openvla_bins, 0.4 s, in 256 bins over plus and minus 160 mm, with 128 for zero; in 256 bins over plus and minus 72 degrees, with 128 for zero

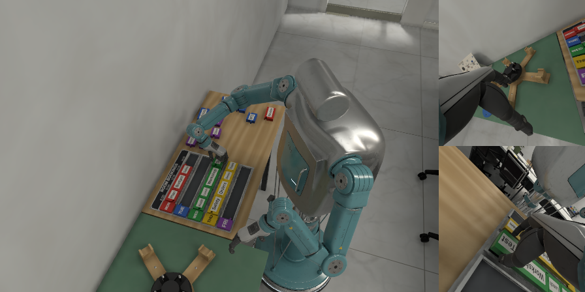R -4 74 1820, 1 66 75, 94 24 -23, 29, tips 15 17 124, 15 76 125, 7 44 63. L 101 351 1322, 2 66 75, 96 -22 18, 96, tips 15 12 123, 21 -106 124, 4 -106 125. Base. Camera 1450, -2 -66 -75

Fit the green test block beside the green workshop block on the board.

128 134 134 128 128 128 35 128 128 128 128 128 128 128 128 128 128 128 128 128 128 128 255 128 128 128 128 128 128 128 128 128 128 128 128
